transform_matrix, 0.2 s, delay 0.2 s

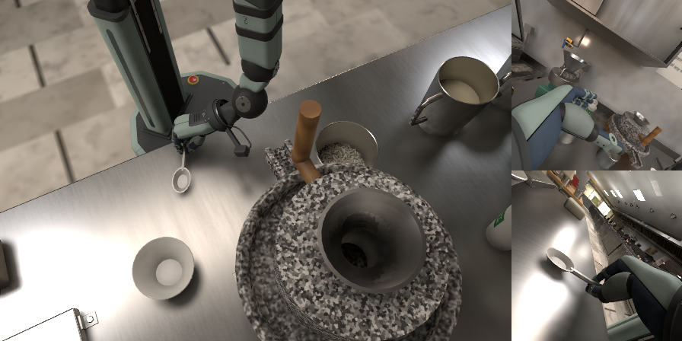R 249 -393 19, -25 -22 -94, -89 -33 31, 0, tips 13 35 104, 14 43 105, 5 35 58, -8 34 48. L 556 73 417, -16 -98 -12, -99 16 0, 81, tips 13 10 103, 18 -89 104, 3 -89 105, -11 -90 102. Camera 535 -717 768, -15 40 -91, 94 33 -1
right matrix: 0.377 -0.892 -0.248 0.249 -0.919 -0.328 -0.218 -0.393 0.113 0.310 -0.944 0.019; gripper: 0.000; thumb: 0.013 0.035 0.104; index: 0.014 0.043 0.105; middle: 0.005 0.035 0.058; ring: -0.008 0.034 0.048
left matrix: -0.020 -0.986 -0.164 0.556 -0.117 0.165 -0.979 0.073 0.993 0.000 -0.119 0.417; gripper: 0.081; thumb: 0.013 0.010 0.103; index: 0.018 -0.089 0.104; middle: 0.003 -0.089 0.105; ring: -0.011 -0.090 0.102

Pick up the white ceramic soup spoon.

right matrix: 0.377 -0.892 -0.248 0.247 -0.919 -0.328 -0.218 -0.393 0.113 0.310 -0.944 0.036; thumb: 0.014 0.043 0.101; index: 0.016 0.036 0.102; middle: 0.005 0.035 0.060
left matrix: -0.021 -0.986 -0.164 0.556 -0.118 0.165 -0.979 0.073 0.993 -0.001 -0.119 0.417
